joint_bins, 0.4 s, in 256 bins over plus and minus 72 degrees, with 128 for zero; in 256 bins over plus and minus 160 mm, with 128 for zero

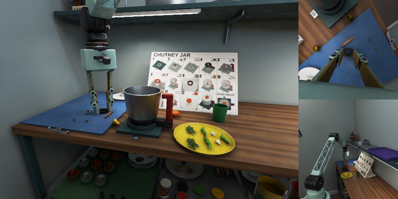R joints 12 49 76 0 54 -170, 938 -200 34, 0 0 -100, 39 92 0, 40. Torso joints 31. Camera 416 180 266, 55 -78 -30, -81 -58 1

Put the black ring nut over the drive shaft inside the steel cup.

128 126 129 128 129 128 46 128
